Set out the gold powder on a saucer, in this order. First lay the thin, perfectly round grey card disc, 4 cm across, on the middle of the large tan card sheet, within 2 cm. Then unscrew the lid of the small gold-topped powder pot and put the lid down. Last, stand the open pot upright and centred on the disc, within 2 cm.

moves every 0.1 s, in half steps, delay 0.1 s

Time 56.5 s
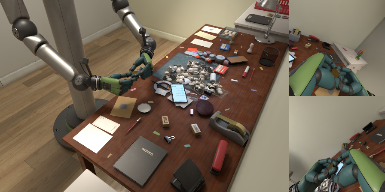C540 R488629437583505556556492418010t516530624i521567626m507545563r490543556l478542551e372592470 L485627436428527436435507576000t516464623i517445622m507455565r490460561l479460555e467594556

Lt503473488m500500498r500499497l500499498
hold
Rt504527489i499469487 L500506500
Rt504524491i499472489 Lr500499498l500499498
Rt504519494i499478492
Rt503515495i498482494
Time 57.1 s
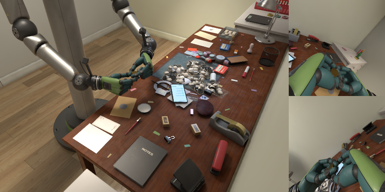C540 R488630437583506556556492417011t518530624i523567626m507545563r490543556l478542551e372592470 L485626435428527436435507576000t516463623i517446622m507455562r490459557l478459552e467594556

Rt501513496i494484494 Li503518492r500498499
Rt503511497i499487496
Rt504510497i501489497
Rt504509498i501490498
Rt504510497i501489497 Lt500482493i499515493
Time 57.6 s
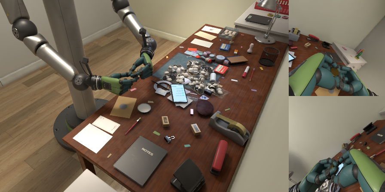C540 R488629437583505556556491418012t516529624i515567625m507545563r490543556l478542551e372592470 L485627436428527437435506576000t518461622i521446623m507455562r490457556l478459551e467594556

Rt505517495i503482495m500500501r500500501 L502498499499502502500t500494498i499505498
Rt505519495i503480494 L504494501499504502500t500501500i500499500
Rr500499500 L505494503499504504500
Rt502518494i503480494m500501499r500500499 L505494505499506504500t499501500i501500500
L507494504499506504500t499502500i500499500m500499500
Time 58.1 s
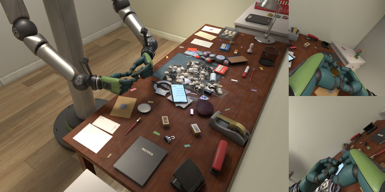C540 R488629437583505556556491418011t518529624i515567625m507545563r490543556l478542551e372592470 L485626436426525438437505578000t519464623i521443623m507455563r490457556l478459551e468593555

L509496504502506506500t499507500i500494500m500500502r500501501l500501501
L507498504502504506500t498511501i497489502m500501506r500501502l500501504
L505498503499504504500t497512501i497486502m500502507r500502506l500501503
L502500501t497507501i494487501m500501507r500501504l501501506
Rt499518495 L500500500t499502500i496496500m500500506r500503504
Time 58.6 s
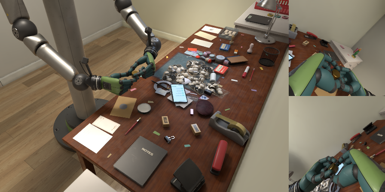C540 R488629437583505556556492418012t518529624i515567625m507545562r490543556l478542551e372592470 L487625437422522442441502580018t516476624i518429625m507456569r490459560l478460554e471592554

Lt499500501i498503500r500501505l501501504
Li499505500
Li499504500
Lt500499500i499503500
Lr500500501
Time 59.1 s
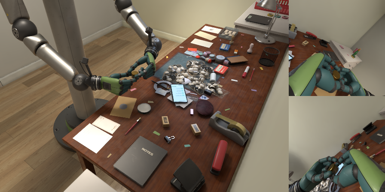C540 R488629437583505556556492418012t517528624i515566625m507545562r490543556l478542551e372592470 L487625437422522442441502581019t515476625i515429626m507456574r490460566l479461559e471592554

Li500503500
hold
Rt500520494
hold
R500498500 Li499501499
L500500500502506499500
L499502498504514501500i499500499
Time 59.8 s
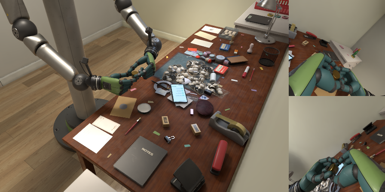C540 R488629437583505556556492418012t516528624i515566625m507545562r490543556l478542551e371593470 L487625437421522442441502581017t515476625i515432625m507456574r490460566l479461559e471592554

L501502498505518503500
L499502498503518503500i500499500
L498502501502512501500
L498502501500506500500i500498501
L500502500500502500500
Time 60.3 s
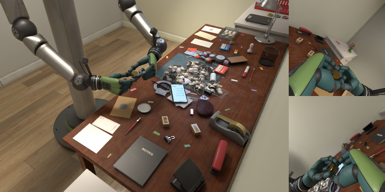C540 R487629437583505556556492418012t516528624i515566625m507545562r490543556l478542551e371593470 L487626437414522453452499588017t515476625i515431625m507456574r490460566l479461559e476589549

hold
Li499498500
L499500498499500498500
L498502499497500497500
L498502499495500497500
hold
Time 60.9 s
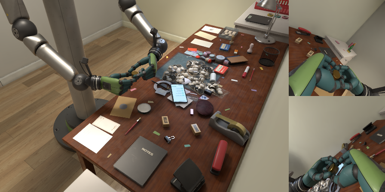C540 R487629437583505556556492418012t516529624i515566625m507545562r490543556l478542551e371593470 L487626437414522454453502588018t515476625i515431625m507456574r490460566l479461559e476590548

hold
Lt501492500i503504501
Lt501488499i503508498
Lt501488499i503508498
Lt501487498i502508498
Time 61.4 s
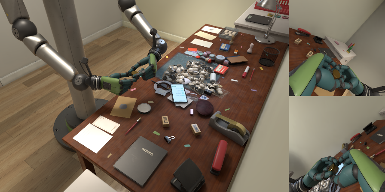C540 R488629437583505556556492418012t515529624i515567625m507545562r490543556l478542551e372592470 L486626437414522454453502588008t517469625i518436625m507456574r490460566l479461559e476590548

Lt500486497i502508498
Lt500484495
Lt498484495i501508497
Lt498484495i501508497
Rt501517494 Lt497483494
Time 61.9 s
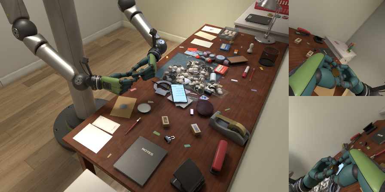C540 R488629437583505556556491418011t515530624i515568626m507545562r490543556l478542551e372592470 L486626437414522454453502588002t516464624i521438624m507456574r490460566l479461559e476590548

Li501508497
L504498499
hold
Lt499488496i499505499
L504496501t500496499i499501500
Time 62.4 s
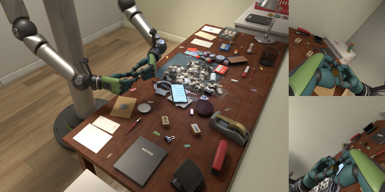C540 R488629437583505556556491418011t515531624i514568626m507545562r490543556l478542551e372592470 L486626437414522454453502588001t515463624i523439624m507456573r490460566l479461559e475590548

L506496500t500501500i499499500
L508498500499502502500t500502500i500499500
R498502501 L508498500498506507500t500502500i501499500
R499502498501494502500t501516495i504478493e499494480 L509500502496508509500t500501499i501498500
R499502498502486501500 L511500501496508509500t500506500i500492501
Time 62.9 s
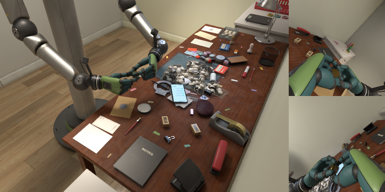C540 R488629437583505556556491418011t515530624i514568626m507545562r490543556l478542551e372592470 L487626437413520455455502589006t516467625i523436624m507456574r490460566l479461559e476589547

R500502494504480501500 L511502501496506509500t500512499i497491501
R500502494505476503500 L509502504496506509500t499512499i495492501
R500500494505474503500 L507500502498508509500
R503500495504474501500 L504500501498508509500t499502500i495500500
R503500497502478501500 Lt500498501i496502500
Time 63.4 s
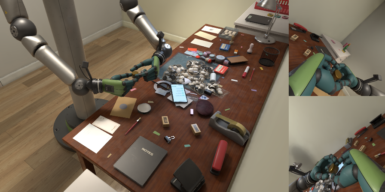C540 R488629437569504572572496431012t515529624i516567626m507545562r490543556l478542551e380585457 L489626438408510461461500592025t515481624i519426625m507456574r490460566l479461559e480585538

R501500498502484501500
L500500500t500498500
R502498499500496500500
hold
Rt503517495
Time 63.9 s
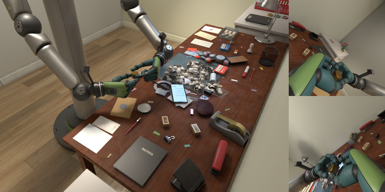C540 R488629436561503579579497439012t515529624i516567626m507545562r490543556l478542551e386581454 L489626438408509462462500593021t515478624i515428625m507456574r490460566l479461559e480584537

Lt500498500i500502500
L500504500494500500500t500495499i500505499r500500499
R500500500 L500504500489500499500t500499500i500501500r499500500
L499502498t500496499i500505499
Lt500501501i500499501
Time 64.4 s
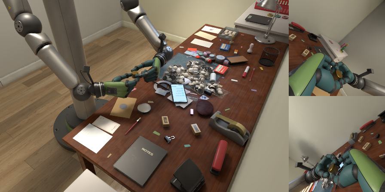C540 R488629436561503579579497439012t516529624i516567626m507545562r490543556l478542551e386581454 L489626438408507462462505592017t515475624i515431625m507456574r490460566l479461559e480583535

hold
hold
Lt500498500i499503500r501500500
Lt500494500i500506500
Lt500494500i500507500
Lt500499499i500503499
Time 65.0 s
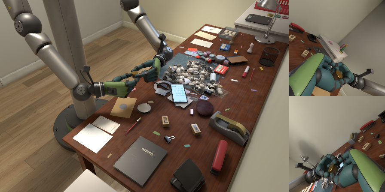C540 R488629436561503579579497439012t516529624i516567626m507545562r490543556l478542551e386581454 L489626438408507462462505592014t515474625i515433626m507456574r490460566l479461559e480583535

Lt501492498i501510497m500500499r500500499
Lt501484495i502517494m500500497r500500497l500500498
Lt502479494i503521493l501500497
Lm500500497r500500497
Lm500500497r500500497l501499497
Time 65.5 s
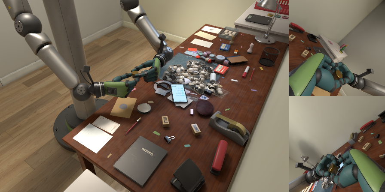C540 R488629437561503579579497439012t516529624i516567626m507545562r490543556l478542551e386581454 L489626438408507462462505592013t515473624i515435625m507456571r491460563l479461557e480583535

Lm500500497
Lm500500497r500500497l500500498
Lm500500497r499500497l500500498
hold
Rt502522493i503475491m500500501 Lt502475492i504524491m500500497r500499498l500499498
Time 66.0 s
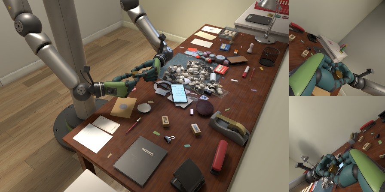C540 R488629437561503579579497439012t516529624i516567626m507545562r490543556l478542551e386581454 L489626438408507462462505592013t515473624i515435625m507456566r490460559l479460553e480583535

Rt504535485i506464483 Lt504463484i507536483
Rt505539481i508460479 Lt505459480i508539479m500499498l500499499
Rt505540480i509459478 Lt505458480i508540479r499499499l500499499
Li508540478
Rt505539481 Lm500500499r499499499l500499499
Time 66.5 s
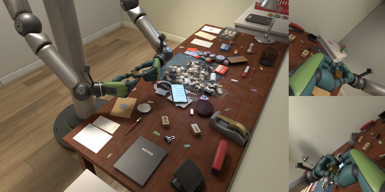C540 R488629436561503579579497439011t516530624i515567625m507545563r490543556l478542551e386581454 L489626438408507462462505592011t515471624i515435625m507455563r490459557l478458551e480583535

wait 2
Lr500498499
R498500501500506500500 L501500502500496500500
R499500502500514500500 L501500502500486500500
R497500503500518500500 L499500504499478498500
R497500503500522500500 L499500504498474499500
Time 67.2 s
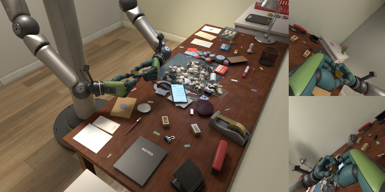C540 R488629437567504574574497433010t516531624i515567625m507545563r490543556l478542551e380585457 L489626438412508454454505589010t515470624i516435625m507455563r490457556l478458551e476587541

R497500503500518500500 L499500504498478501500
hold
Rt506536483i509456477m500500499
Lt507462481
hold
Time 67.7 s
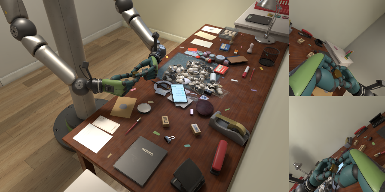C540 R488629437572504569569497428009t514532623i515569626m507545563r490543556l478542551e376588461 L489626438416507446447505584010t514469623i516434626m507455563r490457556l478458551e472590545

R498500501502510499500 L500500500500490500500
R499500502502522499500 L496502499500476500500
R497500503500522500500 L494502502500474500500
R499500502500514500500t507533484 L496500501500484500500t506464483i508543477
Lt506466484
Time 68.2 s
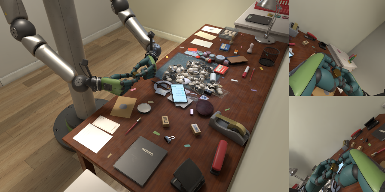C540 R488629437580504561561497421008t514535622i515571626m507545562r490543556l478542551e372591466 L489626438423508436436505577008t514466622i516432626m507455563r490457556l478458551e466594550

hold
Rt507531485i509454477
R498500501500510500500 L498500499500490500500e487506512
R499500502500522500500e481516536 L496500499500476500500e461514523
R497500505500524500500t506530486 L494502502500472500500e450514522
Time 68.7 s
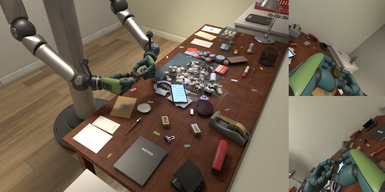C540 R488629437583504555555497417008t514536622i514572626m507545562r490543556l478542551e370593469 L488626438428508431431505573008t514466622i515431626m507455563r490457556l478458551e463595553

Lt507468485e466508511
Ri510452475 Li509545475
hold
hold
R499500496500494500500t505524490i508459482 L502502499500506500500t504476490i507536483
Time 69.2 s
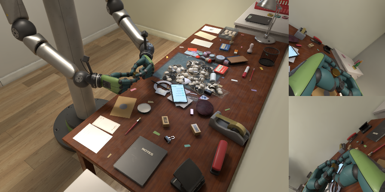C540 R488629438586504551551497414009t514533623i514570625m507545562r490543556l478542551e369594473 L488626437433508426427505568002t517464622i516439624m507455563r490457556l478458551e459596554

R499500490502486499500t505522492i506465487 L504502499500516500500t502480493i505526489
R499498488502482499500t505521493i505470489 L504502499500522500500t501483494i504520492
R498498492500482500500t504521493i505474491 L504502499500522500500t500485495i503517493
R497500495500488500500t504521493i504476491 L502500499500514500500t500486495i503516494
Rt503520494i504478492 Lt499486496i502514495
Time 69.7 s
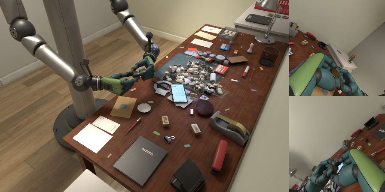C540 R488629437578504562562498422012t516529624i516567626m507545562r490543556l478542551e372591465 L487626436422507438438506578003t518466623i516442623m507455563r490457556l478458551e466593549

R498498499t502518495i502478493 L503502503t499487496i502513496
Ri503479493 Li502512496
Rt503517495i503480494 Lt499490497i501509497
Rt503517495 Lt500497499i501503499
Ri503481494 Lt500501500i500500499
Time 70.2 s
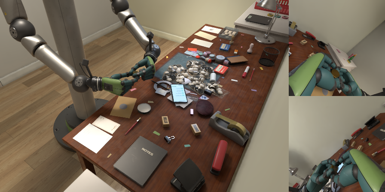C540 R488629437578504562563498422012t515529624i515567626m507545562r490543556l478542551e372591464 L487626437422507438438505579004t517467623i516441624m507455563r490457556l478458551e467593549

Lt500501500i500499500
Lt500501500i500499500
Lt499502500i500499500
Lt499506500i500495500m500500502r500501501l500501501
Lt497509500i499490500r500501502
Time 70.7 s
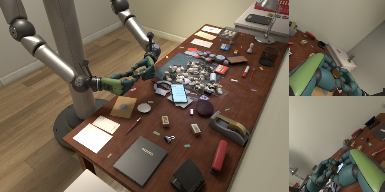C540 R488629437578504563563498422012t516528625i515566626m507545562r490543556l478542551e372591464 L487626437422507438438505579010t518471624i516438624m507455563r490457556l478458551e467593549

Lt497510501i499488501m499502507r500502506l501502505
Lt496508501i499493501m499502508r500501504l501501503
Lt496507501i500498501m499501507r500503504l501501506
Lm500499505r500501505
Lt496505500m500500502l500501504
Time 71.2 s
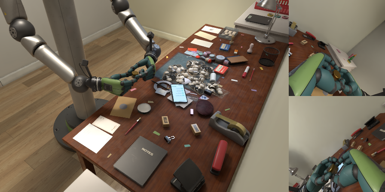C540 R488629437578504562563498422012t515528625i515566625m507545562r490543556l478542551e372591464 L487626437422507438438505579022t516479624i515428626m506457572r490461563l479460558e467593549

Lt496504500m500500502r500499503
Lm500500501
Lt497503500
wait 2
L501500502t496502500
R502500499500498500500 L503498503
R502500499501492498500 L505500503501506502500
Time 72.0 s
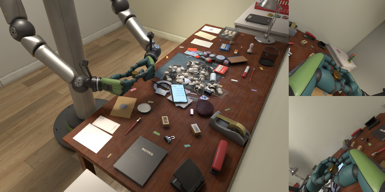C540 R488629437578503563563497422012t515528625i515566625m507545562r490543556l478542551e373590464 L488626437422507438438505579022t515479624i515428626m506457574r490460566l478461559e467593549

R501500498503484497500 L505502503501512502500
R503502495503478497500 L506502500501518502500t497501501
R502502493503476497500 L506500500501522504500
R505504495503478497500 L508500500500524506500t499499500
R501500498503484497500 L507500502499524504500t500498500
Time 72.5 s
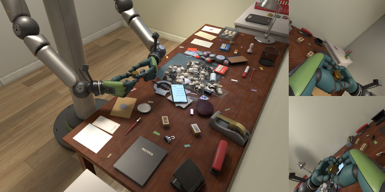C540 R488629436566499575575497434012t516528625i515566625m507545562r490543556l478542551e387581456 L489626438413505450451503587024t512481625i515428626m506457574r490460566l478461559e475588541

R500498500502490499500 L506500500501520504500t502498500
L504500499501514502500t502498500
hold
R498500501t500517495 L500500500500502500500
hold
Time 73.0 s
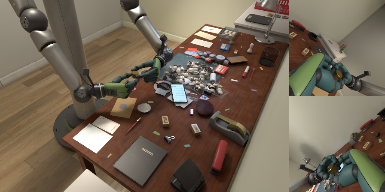C540 R488629436562498579579497438012t516528625i515566625m507545562r490543556l478542551e393577454 L490626439408503462462502592021t514479625i515428626m506457574r490460566l478461559e481583533

hold
L502500499502500501500t501497499i500501499
L502498499503500503500t501498500i500503500
L502500499503500503500i499503500
Li499501500
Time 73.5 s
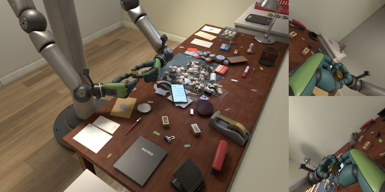C540 R488629436561498579579497438012t515528624i515566625m507545562r490543556l478542551e392578454 L490626439407502462462500593018t515476625i516430625m506457574r490460566l478461559e481583533

hold
hold
Lt500493499i500505500
hold
hold
hold
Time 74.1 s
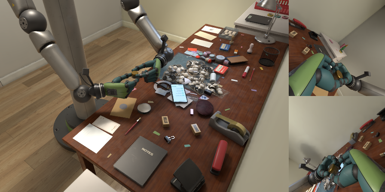C540 R488629436562498579579498438012t515528624i515566625m507545562r490543556l478542551e392578454 L490626439407502462462499593014t515473625i515432626m506457574r490460566l478461559e481583533

Lt501489497i502511497m500500498r500500498l501500498
Lt502482495i503518494m500500497r500500497
Lt502480494i503520493m500500497l501499497
Lm500500497r500500497
Lm500500497r500500497l501500498
Lm500500497l500500498
